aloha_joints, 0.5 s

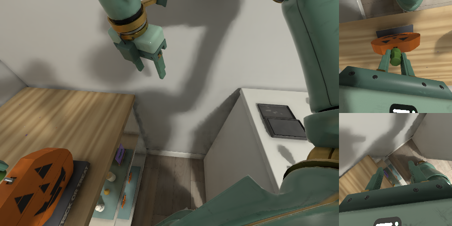R joints 132 25 -100 104 -121 124 88, 498 -134 247, 19 -27 -94, -83 -55 -1, 64. L joints 132 57 -97 131 151 -113 147, 379 220 216, 0 -1 -100, -60 80 0, 26. Torso joints 228. Base. Camera 183 -34 456, 56 -28 -78, -45 -89 0
[2.310, 0.999, -1.696, 2.285, 2.631, -1.979, 2.571, 0.23, 2.312, 0.444, -1.749, 1.810, -2.119, 2.156, 1.531, 0.58, 0.228, 0.000, 0.000, 0.000]

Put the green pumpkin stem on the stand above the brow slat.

[2.296, 0.994, -1.699, 2.291, 2.609, -1.971, 2.568, 0.15, 2.311, 0.444, -1.749, 1.810, -2.119, 2.156, 1.531, 0.58, 0.228, 0.000, 0.000, 0.000]
